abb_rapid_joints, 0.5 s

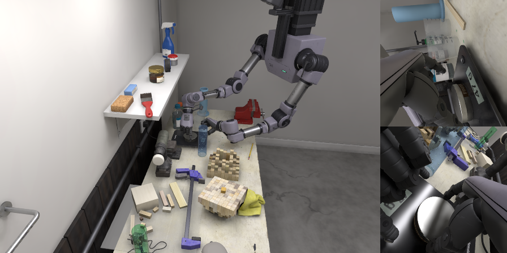R joints 43 -14 50 21 -72 -58, 640 -38 42, 0 0 -100, 45 89 0, 54, tips 15 1 124, 25 94 126, 5 45 63, -12 43 55, -28 41 50. L joints 14 -7 69 -117 58 30, 577 -13 68, 79 -30 -53, 30 95 -10, 66, tips 15 9 124, 25 -101 126, 5 -44 74, -11 -40 66, -27 -38 59. Torso joints 702. Base. Camera 1158 1226 941, -33 -79 -52, -93 38 1
T_ROB_R: MoveAbsJ [43.0,-14.0,49.5,20.6,-72.1,-58.2], vmax, fine, tool0;
T_ROB_R: g_MoveTo 53.7;
T_ROB_R: Set_thumb [14.5,0.6,124.5];
T_ROB_R: Set_index [24.8,93.7,125.9];
T_ROB_R: Set_middle [5.0,44.7,62.9];
T_ROB_R: Set_ring [-11.8,42.9,55.3];
T_ROB_R: Set_little [-27.8,40.5,50.4];
T_ROB_L: MoveAbsJ [14.1,-6.7,69.0,-117.5,58.2,30.3], vmax, fine, tool0;
T_ROB_L: g_MoveTo 66.1;
T_ROB_L: Set_thumb [14.8,8.8,124.0];
T_ROB_L: Set_index [25.4,-100.9,125.8];
T_ROB_L: Set_middle [5.0,-43.7,73.9];
T_ROB_L: Set_ring [-11.3,-40.3,66.1];
T_ROB_L: Set_little [-27.1,-37.6,59.1];
Set_torso [702.4];
Set_base [0.0,0.0,0.0];

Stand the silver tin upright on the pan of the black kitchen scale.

T_ROB_R: MoveAbsJ [42.9,-14.0,49.5,20.4,-72.2,-58.2], vmax, fine, tool0;
T_ROB_R: g_MoveTo 53.9;
T_ROB_R: Set_thumb [14.5,-0.6,124.4];
T_ROB_R: Set_index [24.8,94.8,125.9];
T_ROB_R: Set_middle [5.0,44.3,63.0];
T_ROB_R: Set_ring [-11.7,42.9,55.2];
T_ROB_R: Set_little [-27.6,40.6,50.4];
T_ROB_L: MoveAbsJ [20.1,-7.5,55.7,-113.7,54.1,23.0], vmax, fine, tool0;
T_ROB_L: Set_thumb [14.9,8.2,124.4];
T_ROB_L: Set_index [25.7,-100.8,125.0];
T_ROB_L: Set_middle [5.0,-43.8,74.0];
T_ROB_L: Set_ring [-11.3,-40.3,66.2];
T_ROB_L: Set_little [-27.4,-37.9,58.4];
Set_base [0.0,0.1,0.0];
